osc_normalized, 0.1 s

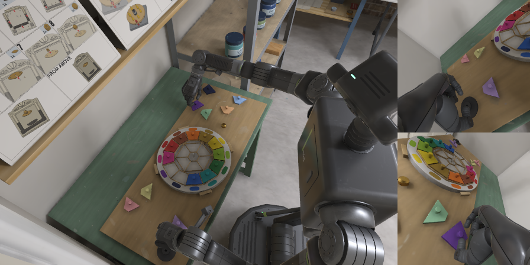R 491 -470 36, 0 0 -100, 40 92 0, 14, tips 17 27 106, 18 67 108, 6 44 74, -10 40 66, -21 39 60. L 442 188 106, 0 1 -100, -94 34 0, 14, tips 17 -27 106, 17 -68 108, 6 -44 74, -10 -40 66, -21 -39 59. Base. Camera 268 398 1051, 14 -56 -82, -98 -16 -6

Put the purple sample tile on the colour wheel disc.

[-0.001, 0.006, -0.025, 0.000, 0.000, 0.000, 0.70, 0.000, 0.000, 0.000, 0.000, 0.000, 0.000, 0.000, 0.000, 0.000, 0.000, 0.000, 0.000, 0.000, 0.000, 0.000, 0.000, 0.000, 0.000, 0.000, 0.000, 0.000, 0.70, 0.000, 0.000, 0.000, 0.000, 0.000, 0.000, 0.000, 0.000, 0.000, 0.000, 0.000, 0.000, 0.000, 0.000, 0.000, 0.000, 0.000, 0.000]
